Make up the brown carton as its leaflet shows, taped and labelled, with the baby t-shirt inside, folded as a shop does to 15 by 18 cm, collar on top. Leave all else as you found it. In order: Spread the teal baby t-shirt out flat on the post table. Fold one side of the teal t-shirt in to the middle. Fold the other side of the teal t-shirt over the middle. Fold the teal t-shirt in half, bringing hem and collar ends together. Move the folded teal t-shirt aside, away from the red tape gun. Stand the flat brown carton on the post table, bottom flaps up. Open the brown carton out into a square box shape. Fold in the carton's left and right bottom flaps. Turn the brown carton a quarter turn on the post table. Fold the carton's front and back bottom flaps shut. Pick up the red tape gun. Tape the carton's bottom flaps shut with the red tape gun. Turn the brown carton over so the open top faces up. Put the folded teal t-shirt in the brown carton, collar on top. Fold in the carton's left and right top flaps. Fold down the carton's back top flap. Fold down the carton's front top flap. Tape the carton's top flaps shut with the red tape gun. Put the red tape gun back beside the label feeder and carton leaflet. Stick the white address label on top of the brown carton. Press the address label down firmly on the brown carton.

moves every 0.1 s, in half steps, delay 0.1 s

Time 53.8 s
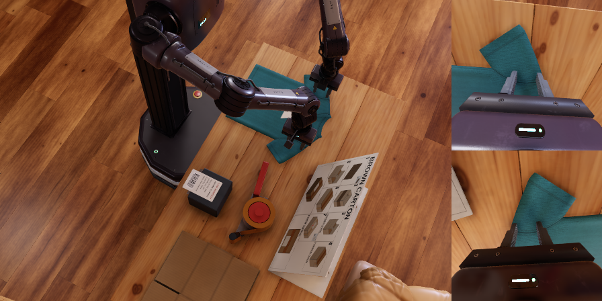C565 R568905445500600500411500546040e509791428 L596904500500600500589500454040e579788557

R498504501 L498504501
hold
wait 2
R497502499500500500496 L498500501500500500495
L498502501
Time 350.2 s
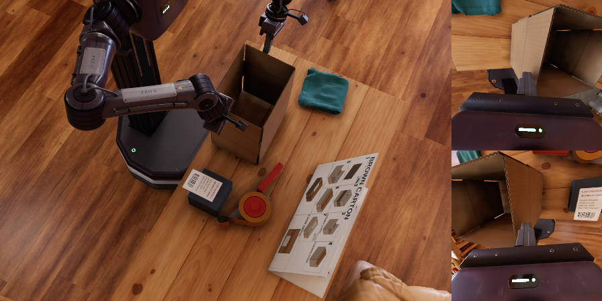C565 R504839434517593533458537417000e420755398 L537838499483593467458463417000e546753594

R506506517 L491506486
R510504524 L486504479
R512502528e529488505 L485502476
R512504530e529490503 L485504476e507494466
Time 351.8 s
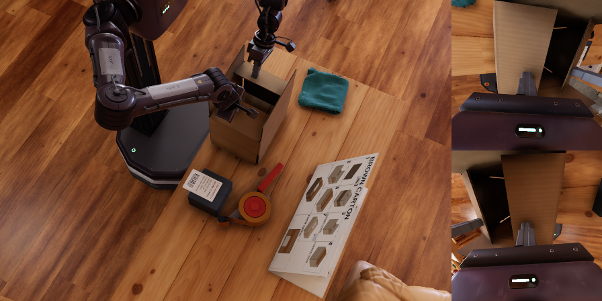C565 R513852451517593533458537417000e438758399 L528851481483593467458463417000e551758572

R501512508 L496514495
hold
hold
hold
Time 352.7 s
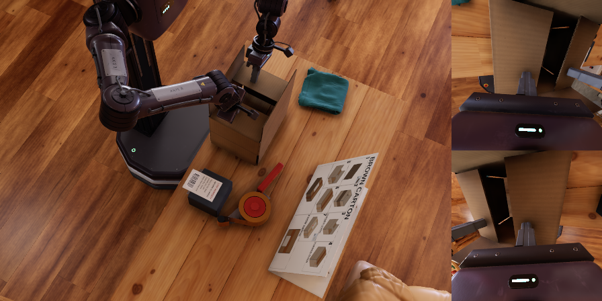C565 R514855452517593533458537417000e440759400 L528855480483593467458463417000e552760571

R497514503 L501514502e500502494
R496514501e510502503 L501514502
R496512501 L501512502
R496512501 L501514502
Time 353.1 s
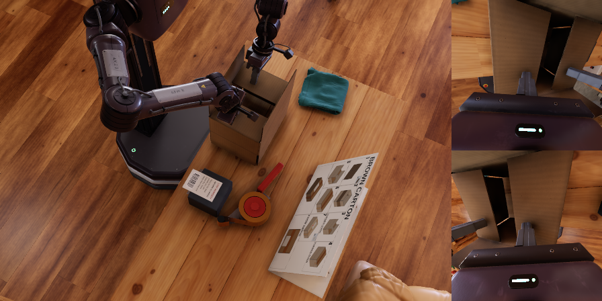C565 R514857452518593533458538417000e440760400 L528857480483593467458463417000e552760570

R496514501 L501514504
R496514501 L499514503
R496514501 L499514503
R498516501 L499514503
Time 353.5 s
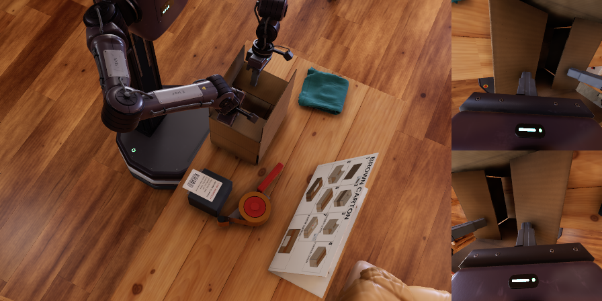C565 R513860452518593533458538417000e441761400 L528860480483593467458463417000e552762569

R499514503 L501512502
R499510503 L499508503
L499506503
hold
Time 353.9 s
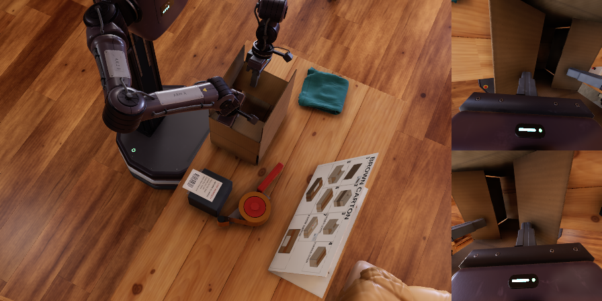C565 R513861452517593533458537417000e441761400 L528861480483593467458463417000e552762569

hold
hold
R498494501 L499494503
R496484499 L499484504
R494468496 L503470508498500501500
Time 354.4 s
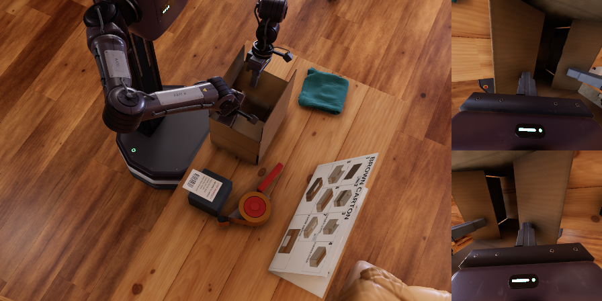C565 R514860452517593534458538418000e441761400 L528860480483593466458462418000e552762570

R493456492502500499500 L504456511
R494448494 L504446511499500503500
R494444494502500499500 L504444511
R496446495 L503446509498500501500
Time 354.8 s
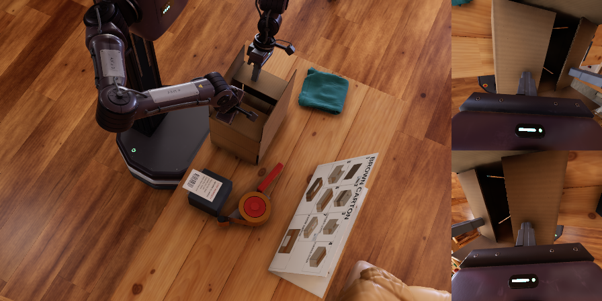C565 R512851451518592535458539418000e435757399 L529850482482592465458461418000e551757575

R496452495502500499500 L501452508498500501500
R497464497502500499500e490482501 L500464506498500501500
R497474499 L499476504
L499488503
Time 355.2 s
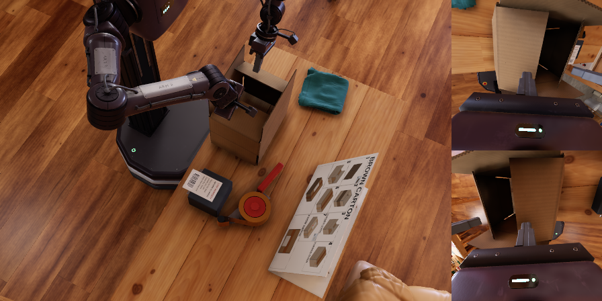C565 R512841449519591536458540419000e432754399 L529841483482592464458460418000e550754579

R498496501
hold
hold
R499506504 L498506501
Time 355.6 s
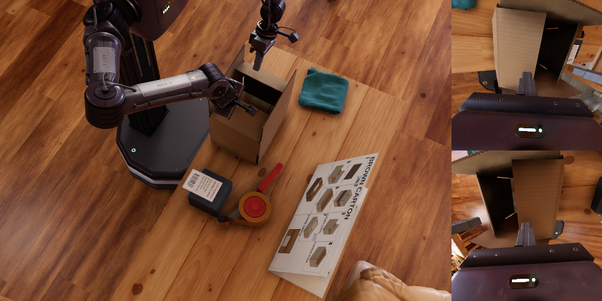C565 R512840449518591536458540419000e432754399 L529840483482592464458460418000e550754579

R500516506 L497516497e502500487
R501528508498500501500 L494526496502500499500
R503534509496500501500 L494534494504500499500
R504536511496500501500 L495538491503500497500
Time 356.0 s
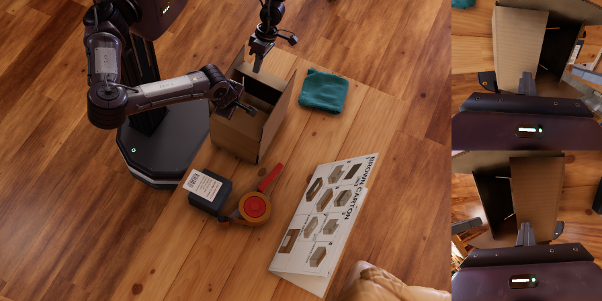C565 R512845450518592535458540418000e435756399 L529845482482592465458461418000e551755575

R503536509496500501500 L495538493503500497500
R501534508496500501500 L495534498
R500532506496500501500 L496532499504500499500
R499532504494500502500 L498532501506500498500
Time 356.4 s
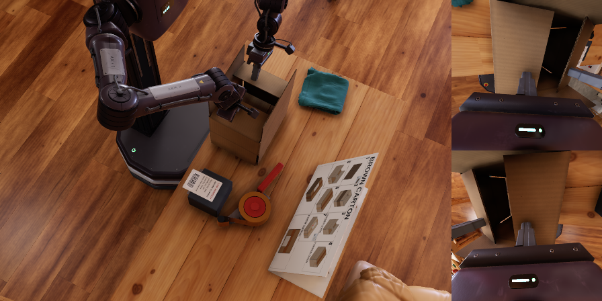C565 R513853452517593533458537417000e440758400 L528853480483593467458463417000e551758570

R499530503 L498530501505500496500
R498528501495502504500 L499528503503500497500
R496526501495500504500 L499526504504500499500
R496524499494500502500e522502507 L499524504506500498500
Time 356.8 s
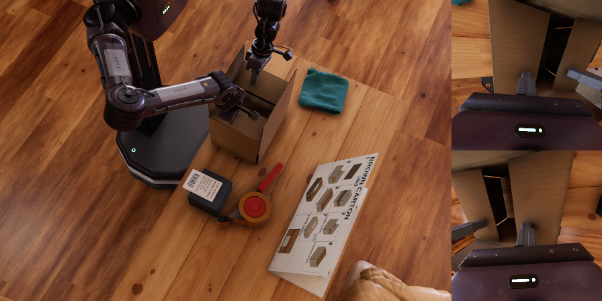C565 R514859452515594529457533416000e444760401 L528859480485594470457466416000e552761567

R497522499494500502500 L499522504507500495500
R497520497494500502500 L500520506505500496500
R494522496495500504500 L501522510506500498500
R494520494493500505500 L503520509506500498500
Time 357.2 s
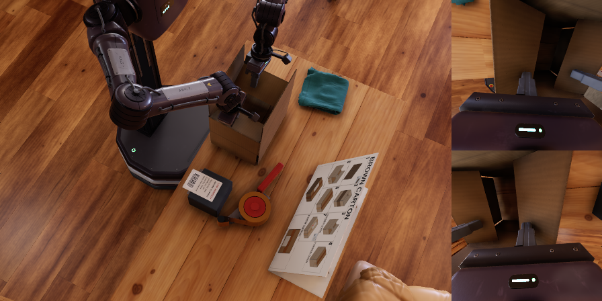C565 R513864451513596525456529415000e447761402 L528863481487596474456471415000e552762563

R496516495494500502500 L503518509506500498500
R497512497496500501500 L501514508506500498500
R497508497496500501500 L500510506
R497504499
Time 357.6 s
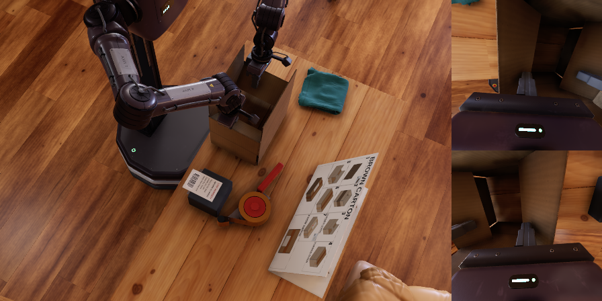C565 R512867450511597522456525414000e449761402 L529866482489597478456476414000e552763561

R498502501
hold
hold
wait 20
R499496504502500499500 L496496499
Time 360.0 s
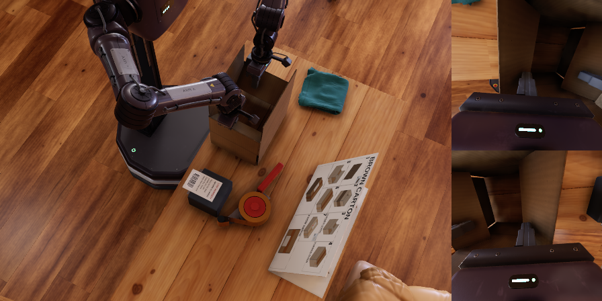C565 R512867450511597521456524414000e449761402 L529867483489597478456476414000e552763561

R503490508504500499500 L495490498498500501500
R504484511505500496500 L494482494494500502500
R504476511505500496500 L493478492493500505500
R502472512505500496500 L494474494493500505500e499486509
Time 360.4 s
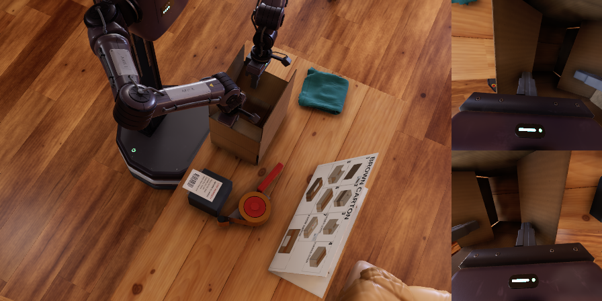C565 R513864451513596525456528414000e447761402 L528864481487596475456472414000e552762563

R503470508505500496500 L496470495492500503500e500484511
R499468504508500497500 L497466499494500502500e500486517
R498464501508500497500 L499464503494500502500
R497460497505500496500 L502460506495500504500
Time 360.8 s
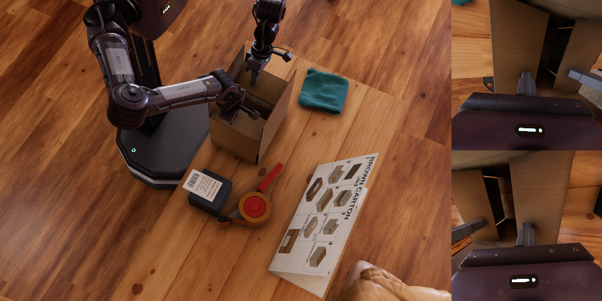C565 R513857452515594530457533416000e442759400 L528857480485594471457467416000e551759567

R496454495505500496500 L503454508493500505500
R494452496506500498500 L501452510492500503500
R494452496506500498500e475484496 L501452510494500502500
R494456496505500496500e476484498 L503456509495500504500
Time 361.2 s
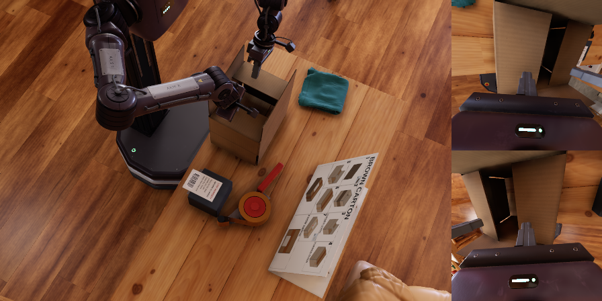C565 R513847451517593533457538418000e436756399 L529847482483593466458462418000e551755575

R494464494506500498500 L503464508
R496474495504500499500 L502474506496500501500
R499482498 L501482504
R498490501 L499490504
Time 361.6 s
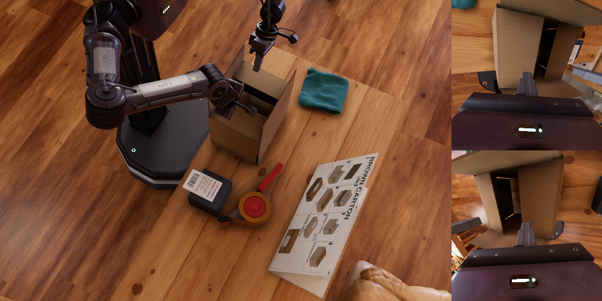C565 R512841449519591536458540419000e432754399 L529841483482591464458459419000e550753579

hold
hold
hold
R502492499502500499500 L498492501498500501500
R510482499 L496482501
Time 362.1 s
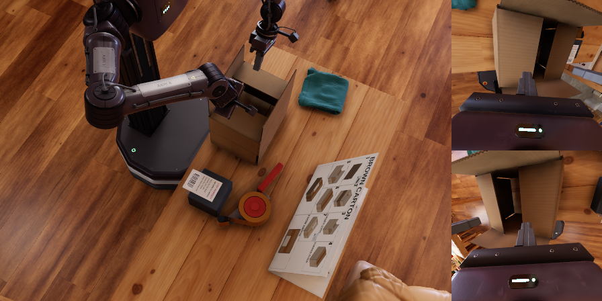C565 R512840449519591536458541419000e431754399 L529840483481591464458459419000e550753580

R520468495503500497500 L496468499496500501500
R525458493505500496500 L493460498495500504500
R531456491507500495500 L491456499493500505500
R535458492509500495500 L491458499491500503500
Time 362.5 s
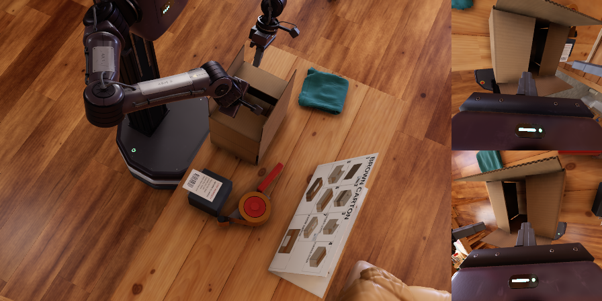C565 R517833448520590539459544420000e432753399 L528833483480590461459456420000e549752582

R537466491509500497500 L490466497491500503500
R537476491508500497500 L489476498493500505500
R539486495506500500500 L480486498492500501500
R541494496508500504500e544494512 L472496499490500497500e498498507
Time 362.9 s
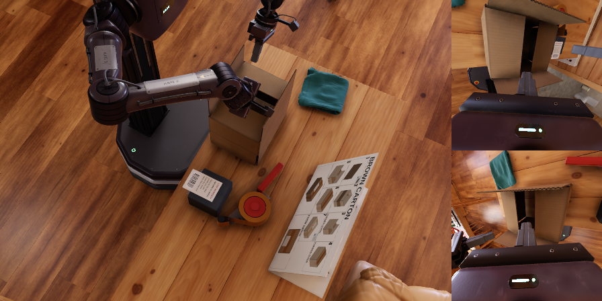C565 R526827445522586545460550423000e437751400 L526827482478586455460449423000e548752587

R544498499510500505500e554498515 L460500499490500495500
R549500502510500505500e560498519 L449498499489502493500
R551500506510500505500e563502523 L442498499489502493500
R551498508510502505500 L441500500490500495500
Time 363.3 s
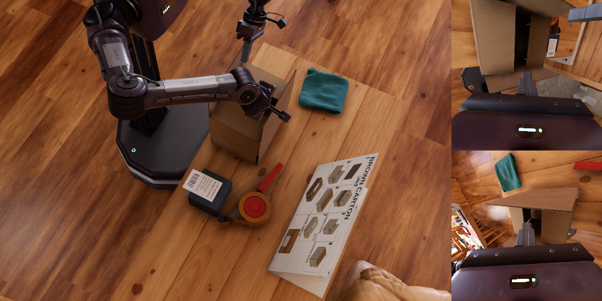C565 R538827445518583552458554427000e448751404 L516827481481583448457446428000e548752588

R545500508508502506500 L442502499492500494500
R539502510506500504500 L449502499494500496500
R531504510 L460502495495500498500
R522508509502500499500 L470506493
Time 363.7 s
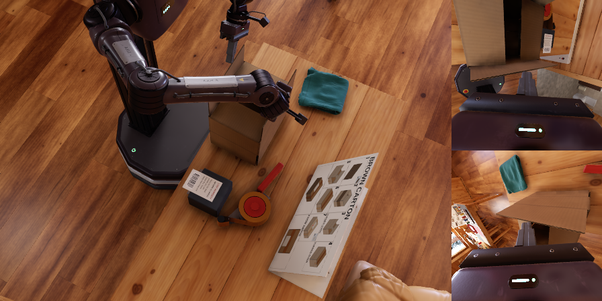C565 R547827447516581556456556430000e458752409 L505827480484581444456443430000e549752584

R518516511 L476516491
R517524511 L478526491
R512532511 L482532491
R510532509 L487534492
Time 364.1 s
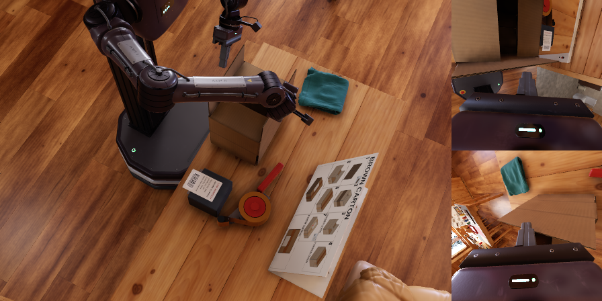C565 R551833449516581556456557431000e463755411 L501832478484581444456443431000e550755577

R507526508 L490528495
R504518505 L491518499
R499510504 L494508500
hold
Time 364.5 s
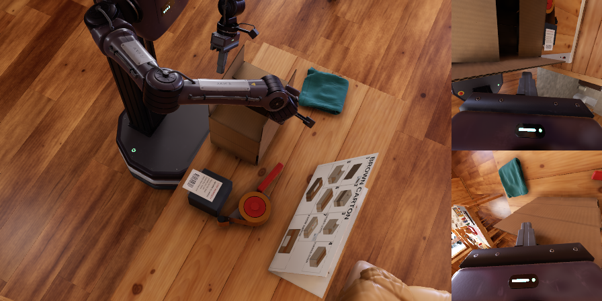C565 R552837450516581556456557431000e465758412 L499837477484581444456443431000e551758574

hold
hold
R495498504 L504500499
R491500505 L508500497
R487500506 L508500497
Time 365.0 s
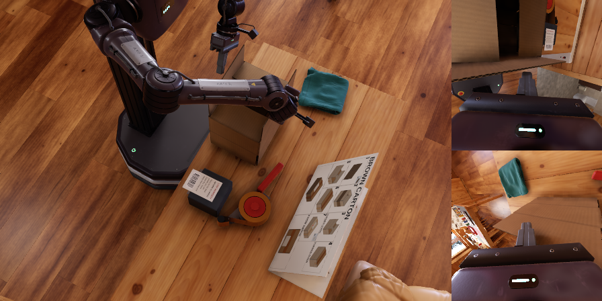C565 R552837450516581556456557431000e464758411 L500837477484581444456443431000e551758575

R487500506 L506500498
R487498506 L505500496e499494498
R487498506 L507500495
R487500506 L509500495
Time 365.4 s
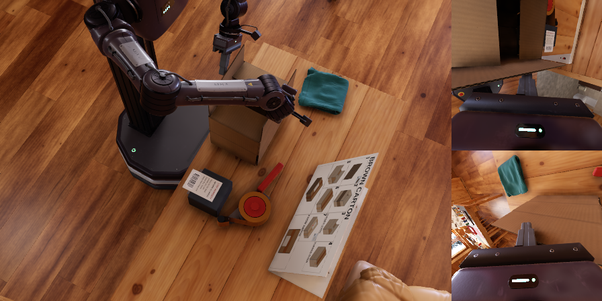C565 R550837452516581556456557431000e462758410 L502838476484581444456443431000e551757575

R486502507 L511500494
R487502506 L509500497
R488500508 L509500497
R486500509 L511500496
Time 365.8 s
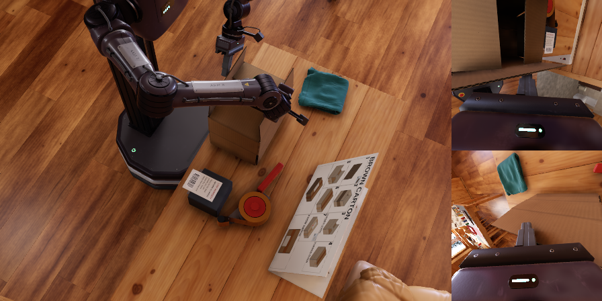C565 R548838452516581556456557431000e461758409 L504838475484581444456443431000e551757575

R484502508 L511500494
R482504510 L514502493
R499500503501500502500 L498498501499498498500
hold
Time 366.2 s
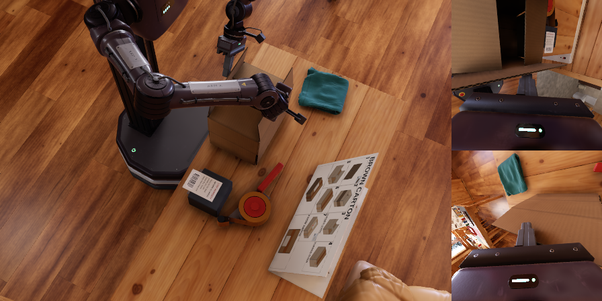C565 R547838453518581555456557431000e460758408 L504838475482581444456443431000e551758575

R499500503501498502500
hold
hold
hold
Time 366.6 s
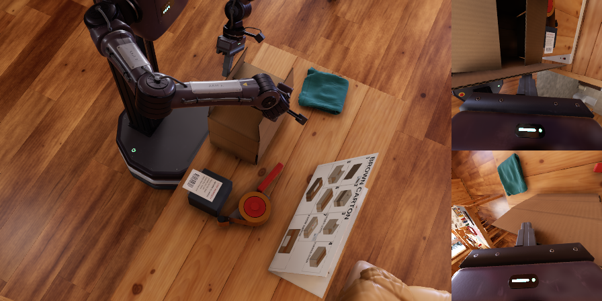C565 R548838453517581556456557431000e460758409 L504838474483581444456443431000e551758575

R494500500501502504500 L503498501
R491500499499504504500 L504498505
R490500495500508506500 L507498508
R489500493500512506500 L508498512502498499500
R486500490499516509500 L511498513
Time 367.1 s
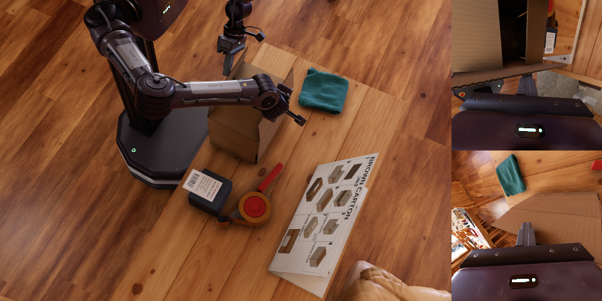C565 R547838451517582555450556433000e459759408 L505838476483581444456443431000e551758577

R483500489499518509500 L510498511502500499500
R483500489500518511500 L513498512502500499500
R482500489500518511500 L513498514502498499500
R482500489500520511500 L516498516502498499500
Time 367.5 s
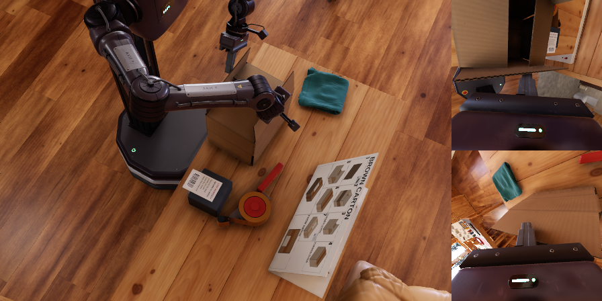C565 R545838448520583552440552439000e456759406 L506838478482582446456444430000e551757580

R479500488498522513500 L518498515502498499500
R477500489498524513500 L518498515502498499500
R477500489498526513500 L519498517502500499500
R475500490499526515500 L520498516502500499500
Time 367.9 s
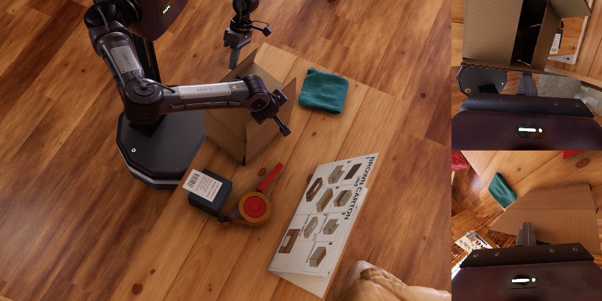C565 R541838445522586546425545452000e451759404 L510838482482583448457445428000e549757586

R476500491501526515500 L522500516504498501500
R475500494501526515500 L526500514
R475500494499528515500 L528498514502498499500e494496513
R473500497497530516500 L532498512502498499500e494492513
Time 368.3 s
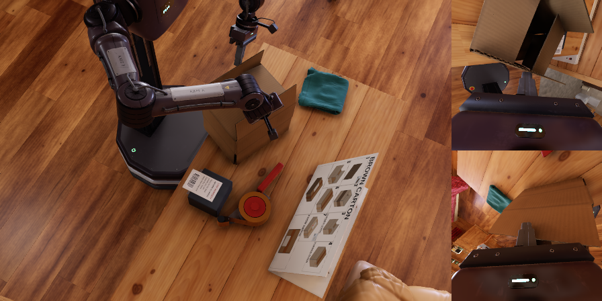C565 R537838442522588541412536468000e447759402 L515838486482584450457447427000e548757590

R474500498499528515500 L529498511503500501500
R479500501500522511500 L522498507
R485498501501514508500 L516498503502498499500
L507498502
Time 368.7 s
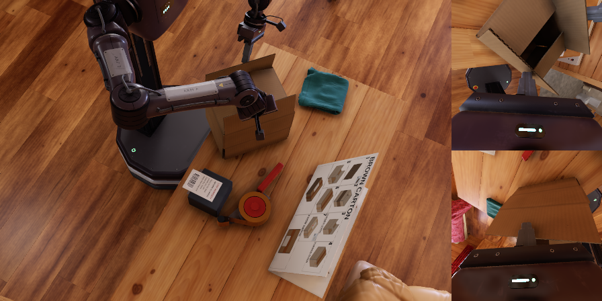C565 R532838441521591536405528485000e445760401 L521838488481585452458448426000e547756592

R495500504501502502500
hold
hold
R496498506501504502500 L504498501
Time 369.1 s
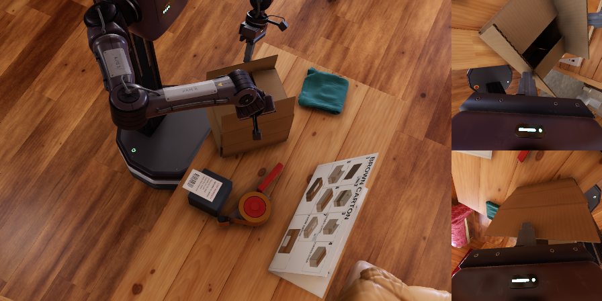C565 R532838440520591535404526487000e445760401 L521838488481586452458449425000e547756592

R494498506499508504500 L510498503
R490498508500512506500 L518498504500500500500
R486498509499518509500 L525498504503500501500
R484500510500524511500e503494501 L529498505
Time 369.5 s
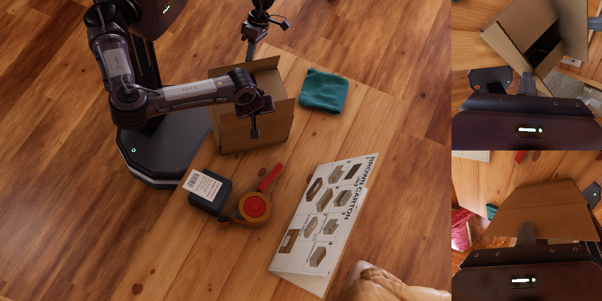C565 R530838441520592533403523494000e444760401 L525837489481586453458449424000e547756594

R483500512500526513500 L532498506502500499500
R483500512500524513500 L532498506502500499500
R485500512500524513500 L531498504503500501500
R486500513500524511500 L530498502
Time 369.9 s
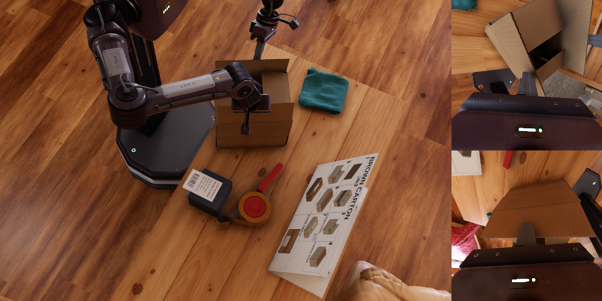C565 R527838442517594529402514512000e445759401 L532837491481587455458451423000e547756594

R486498515498524511500 L530498502501498502500
R488498519498524513500 L533498503503498501500
R489498523500524513500 L535498503
R491500524500524511500 L532498501502500499500
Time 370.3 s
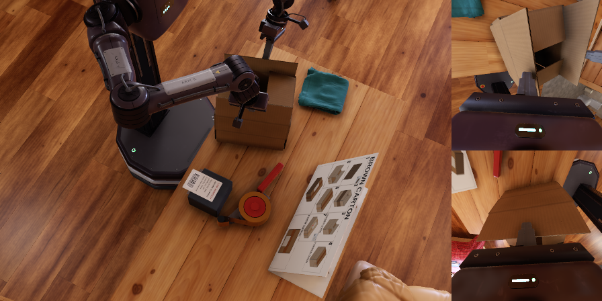C565 R525838445513596524405506530000e447759402 L539837491480588457460452422000e547756594

R493500522500522511500 L528498501503500501500
R495498517499516509500 L521498499
R496498512499510504500 L512498498
R498498507501506502500
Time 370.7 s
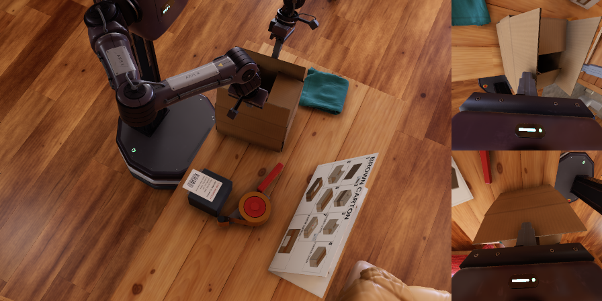C565 R524838449510597522410499543000e450758403 L545837492480588458460453421000e547755593

hold
L496498499
hold
L496498501
R499496496 L496498508499500498500
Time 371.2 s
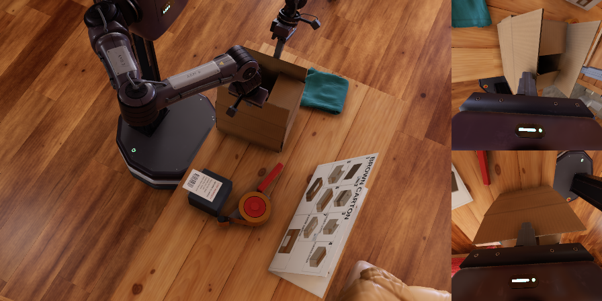C565 R524838449509597522411499545000e450759403 L546837492480588458460453421000e547755593

R499494490500498500500 L497498516499498496500
R497492486501498502500 L496500518499498496500
R498488488501498502510 L496500518499498496500
R500484494501498502509e506482506 L496500514497496499500
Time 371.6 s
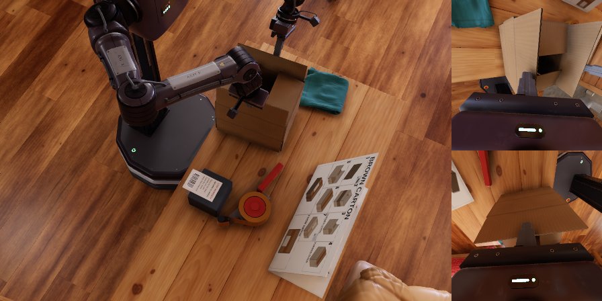C565 R524836447508597522410498544000e450758403 L546837495482588457460454421000e545756597

R499480498498496501517e510474509 Le498496505
R499476504496496501500e510468511 L497500503499498503500
R501474508496498501526e512462515 L494498502
R501474510496498501500e512466515 L494500502501498502500
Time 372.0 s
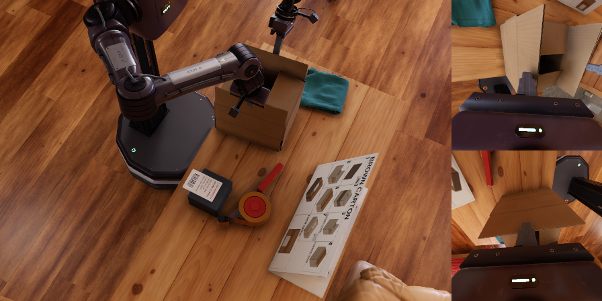C565 R524832447507598521409497542008e451751405 L546837496483588455462452421000e545756599

R502478512496498499529e514472516
R503486514496498499500e518484515 L496500501498498501500
R503494516496496501519 L496500501498496501500
R507498525496496501500
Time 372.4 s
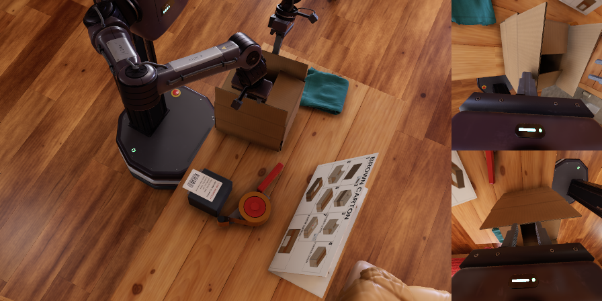C565 R525828449506598518409498540044e454746408 L545838496483587455464452420000e544756600

R509500533494496502515
R513504536494498502500 L496498501501498502500
R513506538496498501515 L497498503499498503500
R509506533
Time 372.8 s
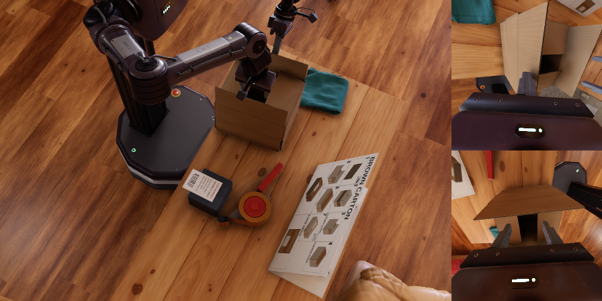C565 R528829456504599514408498538073e461746413 L545838496483587454466451420000e544757600

R507506525497498499503 L496500501
R503514514 L496500499500498500500
R498524507
R497534503
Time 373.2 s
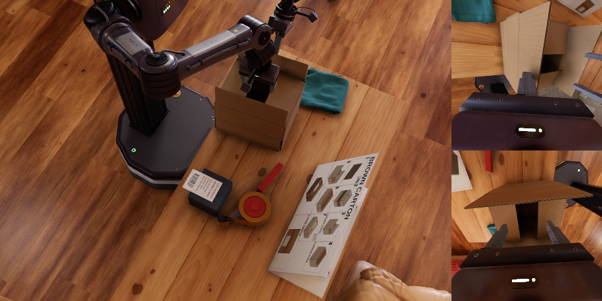C565 R530832461504599513407499537083e464747415 L545838497483587454467450420000e544757601

R499542503500500500505
R499548503
R497552503e514522504 L496500499501500502500
R496548501
